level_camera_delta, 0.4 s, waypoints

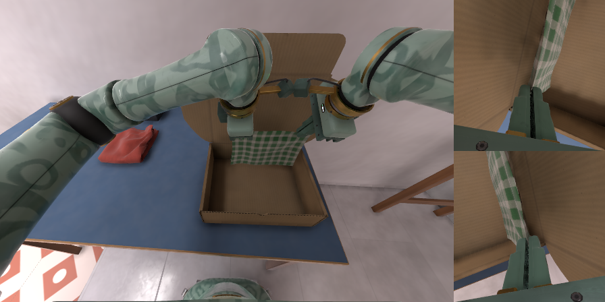R 198 264 298, -11 91 41, 3 -41 91, 2. L 41 265 303, 14 91 40, -2 41 -91, 2. Base. Head 0 49. Camera 1292, 0 75 66, 100 0 0

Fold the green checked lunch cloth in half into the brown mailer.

R501539526502500500498 L501539526501500500499 B500500500
